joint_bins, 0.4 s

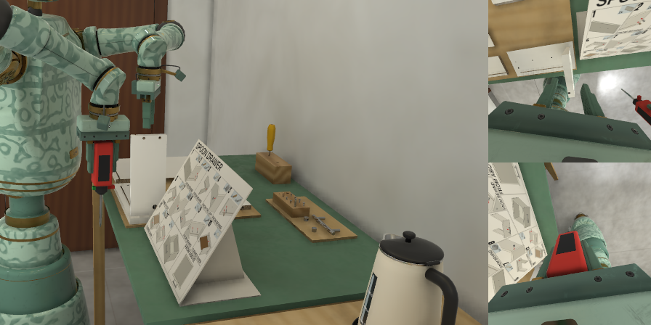R joints -39 123 32 133 122 -72 -42, 328 -272 250, -6 5 -100, -85 -53 2, 42. L joints 105 14 -93 108 133 -105 -48, 365 0 305, 0 1 -100, 9 -100 -1, 44. Torso joints 392. Base. Camera 756 -1461 644, -8 96 -28, 99 10 7

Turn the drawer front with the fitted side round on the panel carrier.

128 128 128 128 128 128 128 74 133 128 117 127 125 142 169 103 128 128 128 128
